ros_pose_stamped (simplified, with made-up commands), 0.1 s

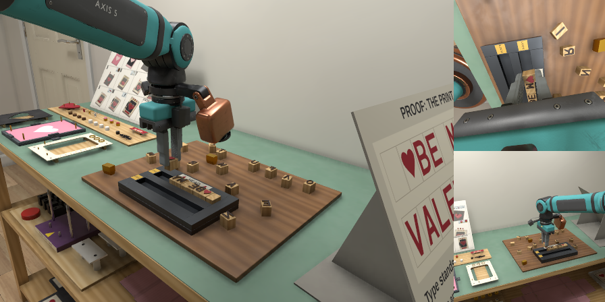R 742 -6 80, 1 0 -100, 97 -25 1, 23. Camera 192 -351 351, 86 34 -37, 38 -92 3
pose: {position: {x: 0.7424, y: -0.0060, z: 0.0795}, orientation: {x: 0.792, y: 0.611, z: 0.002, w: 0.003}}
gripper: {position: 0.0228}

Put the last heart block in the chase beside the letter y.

pose: {position: {x: 0.7383, y: -0.0031, z: 0.0621}, orientation: {x: 0.813, y: 0.582, z: 0.001, w: 0.003}}
gripper: {position: 0.0000}
